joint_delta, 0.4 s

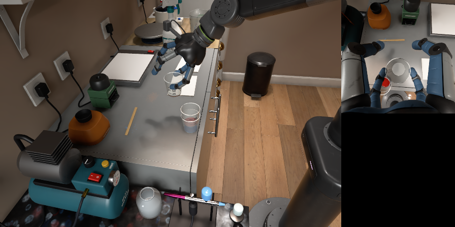R joints -64 18 -75 106 -134 -31 -85, 617 4 188, 69 5 -72, -45 -74 -49, 83, tips 0 -49 146, 50 0 147, 0 50 146, -51 0 147. Camera 434 614 567, 22 -72 -66, -97 -23 -7

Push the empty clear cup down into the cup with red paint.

R377488418517462502543499t500500500i500500500m499498500r503501500
